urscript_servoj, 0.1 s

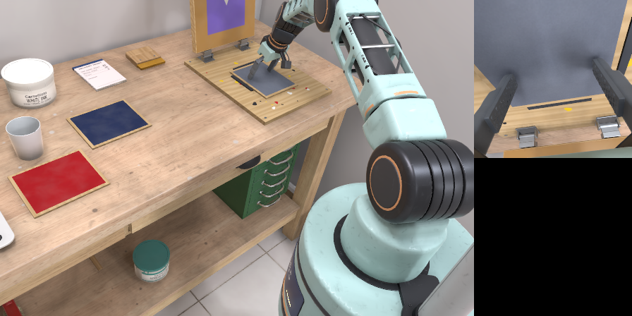R joints 75 69 -5 56 23 41 -46, 243 -759 38, 23 -23 -95, 71 71 0, 80. Torso joints 245. Camera 337 471 755, -4 -74 -67, -99 -6 12
servoj([1.3071, 1.2092, -0.0916, 0.9722, 0.3969, 0.7107, -0.8090])
rq_move(0)
set_torso([0.245])

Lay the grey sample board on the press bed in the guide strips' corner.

servoj([1.2440, 1.1244, -0.1075, 1.0724, 0.3906, 0.6937, -0.7583])
